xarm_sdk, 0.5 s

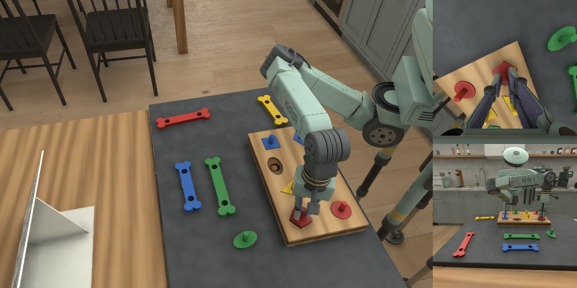R 440 329 83, 0 0 -100, 100 0 0, 14. Base. Camera 555 789 822, 15 -64 -75, -98 -22 -1
arm.set_servo_cartesian([440.3, 329.2, 83.2, -179.8, 0.0, 89.8])
arm.set_gripper_position(96)
base.move(0.0, 0.0, 0.0)

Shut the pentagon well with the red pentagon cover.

arm.set_servo_cartesian([440.9, 327.6, 73.8, -179.8, 0.0, 89.3])
arm.set_gripper_position(50)
base.move(-0.1, -0.1, 0.0)
